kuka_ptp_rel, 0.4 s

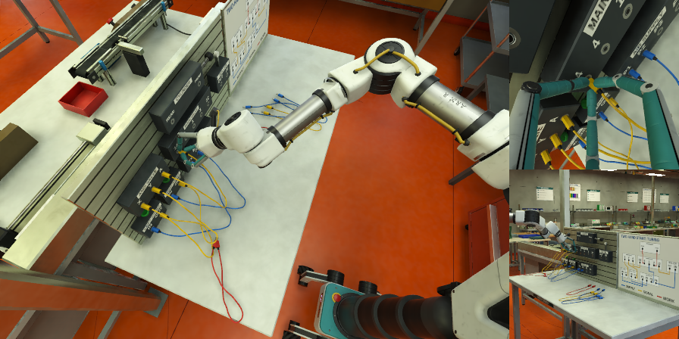R joints 92 41 -112 94 43 -51 -100, 812 -217 223, 70 -3 -71, -71 3 -70, 9, tips 0 -15 200, 9 1 197, -9 1 196. Torso joints 479. Base. Camera 471 135 899, 14 -47 -87, -95 -32 2

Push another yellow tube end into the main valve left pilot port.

PTP_REL {A1 -14.89, A2 3.93, A3 4.16, A4 0.50, A5 -44.21, A6 0.12, A7 25.01}
GRIP(14.7)
SET_thumb({thumb_x 0.0, thumb_y -2.9, thumb_z -0.1})
SET_index({index_x 2.9, index_y 1.3, index_z -1.3})
SET_middle({middle_x -3.1, middle_y 1.4, middle_z -1.2})
